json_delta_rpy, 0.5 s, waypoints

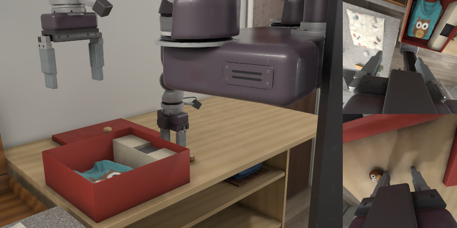R 421 -180 20, 1 -1 -100, 99 -17 1, 59. L 328 227 321, -1 0 -100, -8 -100 0, 93. Base. Camera -289 669 456, 62 -73 -28, -77 -64 -2

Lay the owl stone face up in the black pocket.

{"right": {"position": {"x": -3.2, "y": -1.0, "z": 28.4}, "grip": 0.65}, "left": {"position": {"x": 0.1, "y": 0.0, "z": 0.0}}, "base": {"forward": 0.0, "left": -0.1, "turn_left": 0.0}}
